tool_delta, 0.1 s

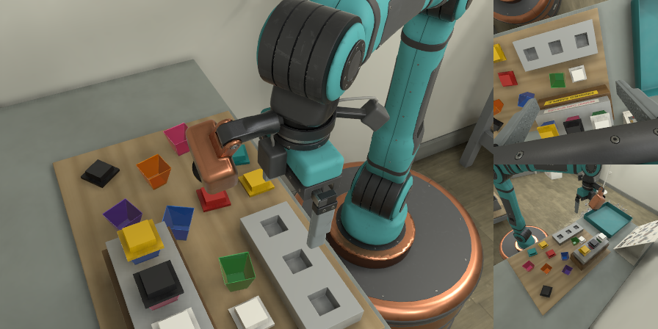R 63 472 398, 0 100 0, 42 0 -91, 110. Camera 755, 1 71 70, 100 -1 0

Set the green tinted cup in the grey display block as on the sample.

R500501500500500500460
